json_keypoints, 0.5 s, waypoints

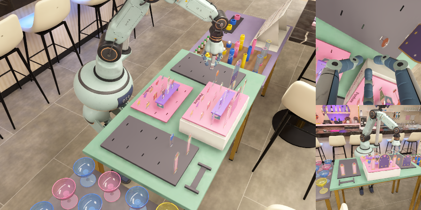R 417 242 143, -1 -1 -100, 100 -8 -1, 26, tips 0 -21 146, 18 11 146, -18 11 146. Base. Camera 779 -956 1019, -35 63 -69, 87 50 1
{"arm": {"points": [418.2, 243.0, 262.7, 394.3, 243.5, 142.9, 440.3, 239.7, 142.6], "thumb": [0.0, -21.2, 146.2], "index": [17.9, 11.2, 146.3], "middle": [-18.0, 10.7, 146.3]}, "base": [0.0, 0.0, 0.000]}

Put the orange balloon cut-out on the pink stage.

{"arm": {"points": [452.2, 287.7, 235.8, 429.5, 289.2, 115.7, 475.8, 284.8, 115.9], "thumb": [0.0, -21.9, 146.2], "index": [17.6, 10.9, 146.3], "middle": [-18.1, 10.5, 146.1]}, "base": [-0.4, -0.3, 0.000]}
